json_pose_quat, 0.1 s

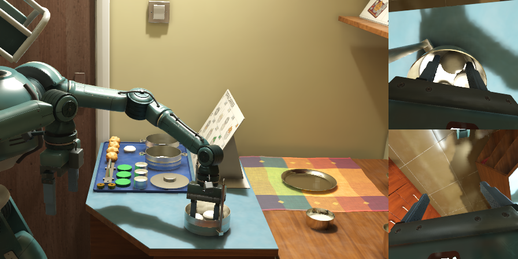R 333 -259 274, 1 1 -100, 0 100 1, 110. L 589 176 26, -2 -17 -98, -100 6 1, 56. Base. Camera 786 -1288 797, -15 94 -31, 98 18 5
{"right": {"position": [0.333, -0.259, 0.274], "rotation": [0.003, 0.000, 1.000, 0.004], "gripper": 0.110}, "left": {"position": [0.589, 0.176, 0.026], "rotation": [0.065, 0.682, -0.726, 0.057], "gripper": 0.056}, "base": [0.000, 0.000, 0.000]}

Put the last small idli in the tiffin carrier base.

{"right": {"position": [0.332, -0.259, 0.275]}, "left": {"position": [0.589, 0.176, 0.068], "rotation": [0.065, 0.683, -0.726, 0.058]}}
